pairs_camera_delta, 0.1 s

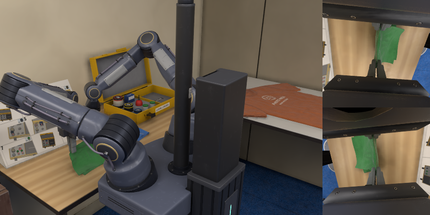R -306 144 1468, -9 96 28, -78 -24 58, 3. L -369 175 1396, 0 92 38, 78 24 -58, 4. Base. Camera 778, 0 -92 -38

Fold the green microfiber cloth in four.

R: position x=-3 y=+2 z=+5 rotation rx=-1.0 ry=+1.0 rz=-1.2 grip=-2 | L: position x=-4 y=+2 z=+4 rotation rx=-1.5 ry=+0.6 rz=-1.4 grip=-3 | base forward=+0 left=+0 turn_left=+0.0
